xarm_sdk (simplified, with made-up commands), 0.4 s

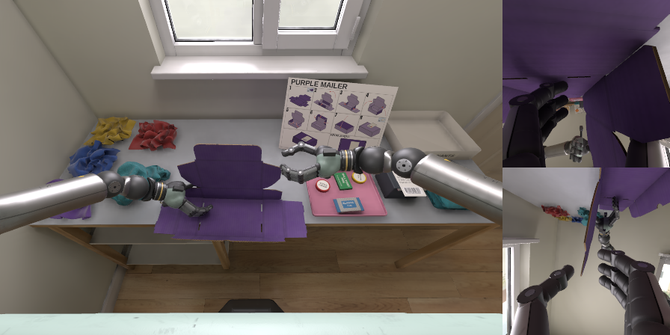R 530 -108 989, 15 97 -21, -97 11 -21, 35, tips 0 -27 145, 23 25 147, 0 26 146, -23 26 146. L 511 163 800, 14 -82 -56, 99 7 14, 54, tips 0 37 145, 23 -35 146, 0 -35 147, -23 -35 147. Base. Head 0 52. Camera 125 -1 1480, 62 0 -79, 0 -100 0
right.set_servo_cartesian([529.9, -107.6, 989.5, -135.6, 72.9, -53.2])
right.set_gripper_position(238)
right.move_thumb(0.0, -27.5, 144.7)
right.move_index(23.0, 25.4, 146.6)
right.move_middle(0.0, 25.5, 146.2)
right.move_ring(-23.0, 26.2, 146.4)
left.set_servo_cartesian([510.9, 163.1, 800.1, 166.3, 54.9, 83.0])
left.set_gripper_position(366)
left.move_thumb(0.0, 37.0, 145.0)
left.move_index(23.0, -35.4, 146.4)
left.move_middle(0.0, -35.0, 146.7)
left.move_ring(-23.0, -35.0, 146.7)
base.move(0.0, 0.0, 0.0)
head.move(-0.1, 52.0)

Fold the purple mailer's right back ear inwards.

right.set_servo_cartesian([532.6, -91.9, 988.1, -135.7, 73.4, -53.2])
right.move_thumb(0.0, -28.3, 144.7)
right.move_index(23.0, 25.4, 146.4)
right.move_middle(0.0, 25.7, 146.2)
right.move_ring(-23.0, 25.4, 146.6)
left.set_servo_cartesian([508.5, 165.1, 783.5, 164.1, 54.1, 81.5])
left.set_gripper_position(359)
left.move_thumb(0.0, 35.3, 144.6)
left.move_index(23.0, -42.8, 148.8)
left.move_middle(0.0, -35.4, 146.8)
left.move_ring(-23.0, -35.4, 146.8)
head.move(-0.2, 51.9)
